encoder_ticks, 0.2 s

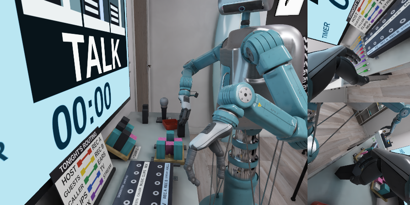R joints 64 42 -97 123 49 -40 -19, 326 -38 91, 29 7 -95, -21 98 1, 35, tips 15 21 125, 21 71 126, 4 71 125. L joints -20 23 45 135 19 -87 -2, 266 541 165, -14 32 -94, -92 -40 0, 58, tips 15 -10 124, 21 -83 125, 4 -84 125. Torso joints 336. Base. Camera 344 987 482, 13 -95 -27, -99 -13 -1
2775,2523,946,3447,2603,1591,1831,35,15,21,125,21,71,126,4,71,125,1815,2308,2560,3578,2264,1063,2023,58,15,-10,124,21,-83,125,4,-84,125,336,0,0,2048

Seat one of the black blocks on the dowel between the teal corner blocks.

2767,2521,943,3437,2597,1599,1827,17,15,28,125,21,68,126,4,61,125,1816,2309,2559,3578,2263,1062,2023,58,15,-10,124,21,-84,126,4,-84,125,336,0,0,2048
